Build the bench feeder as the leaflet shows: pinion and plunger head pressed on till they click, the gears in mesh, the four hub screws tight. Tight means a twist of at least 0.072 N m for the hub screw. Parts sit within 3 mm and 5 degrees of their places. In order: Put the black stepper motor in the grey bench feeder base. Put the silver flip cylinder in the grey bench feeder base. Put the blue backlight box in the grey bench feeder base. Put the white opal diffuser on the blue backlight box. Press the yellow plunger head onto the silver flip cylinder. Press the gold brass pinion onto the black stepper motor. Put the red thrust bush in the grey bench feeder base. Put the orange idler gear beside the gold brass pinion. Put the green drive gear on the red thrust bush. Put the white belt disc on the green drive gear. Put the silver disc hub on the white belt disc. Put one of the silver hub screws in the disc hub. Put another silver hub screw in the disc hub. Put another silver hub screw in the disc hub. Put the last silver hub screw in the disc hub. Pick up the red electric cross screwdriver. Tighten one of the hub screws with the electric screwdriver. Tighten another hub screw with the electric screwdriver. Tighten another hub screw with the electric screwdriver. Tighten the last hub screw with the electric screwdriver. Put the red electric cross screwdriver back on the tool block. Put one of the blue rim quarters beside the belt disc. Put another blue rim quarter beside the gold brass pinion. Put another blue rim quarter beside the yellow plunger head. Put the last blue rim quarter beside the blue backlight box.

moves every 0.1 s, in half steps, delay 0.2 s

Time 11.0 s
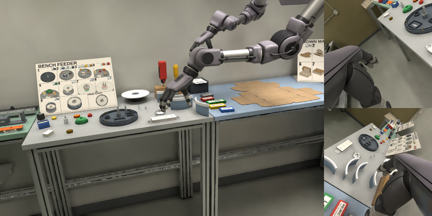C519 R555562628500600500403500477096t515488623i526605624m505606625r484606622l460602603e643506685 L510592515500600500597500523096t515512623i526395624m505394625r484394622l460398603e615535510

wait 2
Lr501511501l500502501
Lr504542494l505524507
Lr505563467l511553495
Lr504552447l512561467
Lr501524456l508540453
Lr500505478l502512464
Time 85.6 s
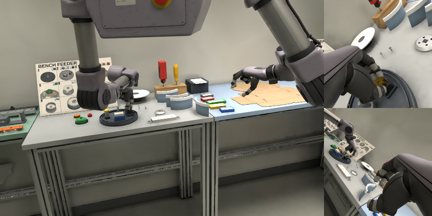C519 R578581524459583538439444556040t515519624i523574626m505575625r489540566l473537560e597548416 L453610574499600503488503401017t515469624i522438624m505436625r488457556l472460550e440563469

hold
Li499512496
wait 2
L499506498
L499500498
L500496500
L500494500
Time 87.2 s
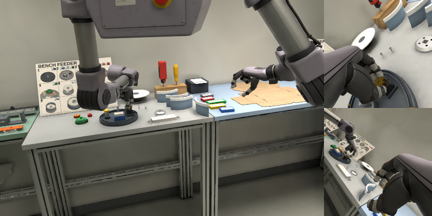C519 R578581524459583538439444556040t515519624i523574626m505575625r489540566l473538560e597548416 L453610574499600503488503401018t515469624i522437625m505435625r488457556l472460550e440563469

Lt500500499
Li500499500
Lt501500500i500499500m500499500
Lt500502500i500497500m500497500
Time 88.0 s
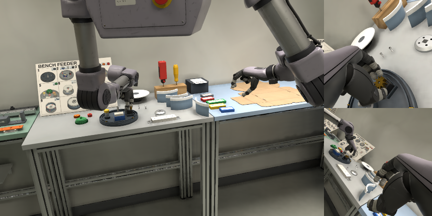C519 R578581524459583538439444556040t515519624i523574626m505575625r489540566l473538560e597548416 L453610574499600503488503401031t515476624i522431625m505429625r488458557l472460551e440563469

Lm500501500r500501505l500501504
L500496500l500500503
L500474500i500501500
L496450501
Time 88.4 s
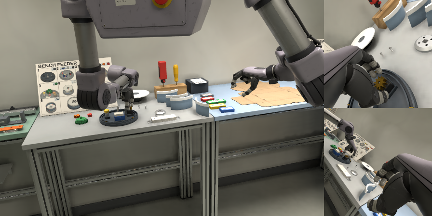C519 R578581524459583538439444556040t515519624i523574626m505575625r489540566l473537560e597548416 L453610574499600503488503401038t515480624i523427625m505427625r489460565l473463558e440563469

L475442507
L449450512
L422482517497500500500
L403516519
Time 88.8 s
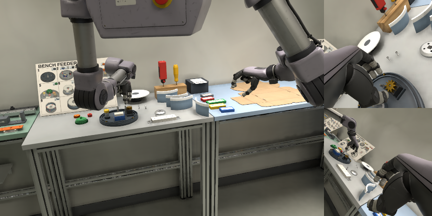C519 R578581524459583538439444556040t515519624i523574626m505575625r489540566l473537560e597548416 L450600575499600503488503401037t515479624i523427625m505427625r489460566l473462559e437562470

L398534521
L396536522499500498500
L398536521
L398536521
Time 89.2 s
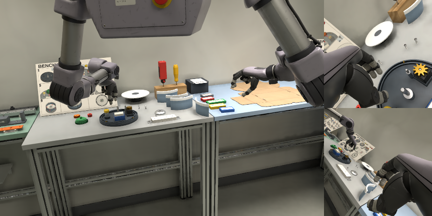C519 R578581524458583538439444556040t515519624i523574626m505575625r489540566l473538560e597548416 L427604580499600501488501401037t515479624i523427625m505427625r489460566l473462559e412556475

L401536519500500500500
L411532519
L430524514500498500500
L450516511
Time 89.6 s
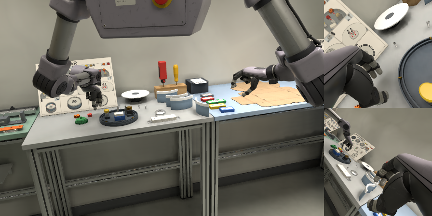C519 R578581524459583538439444556040t515519624i523574626m505575625r489540566l473538560e597548416 L408611584500600501488501401037t515479624i523427625m505427625r489460566l473462559e402550479

L474508505
hold
hold
hold
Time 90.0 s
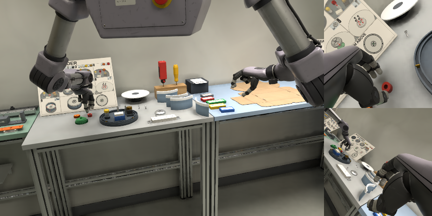C519 R578581524459583538439444556040t515519624i523574626m505575625r489540566l473537560e597548416 L399614586500600500489500401037t515479624i523427625m505427625r489460566l473462559e398547483

L500516500
L500532500i500501500m500501500
L502536499i500500501m500500501
L502530499t500494500i500503500m500503500r500500499
L500518500t500500501i500501500m500501500r500500501
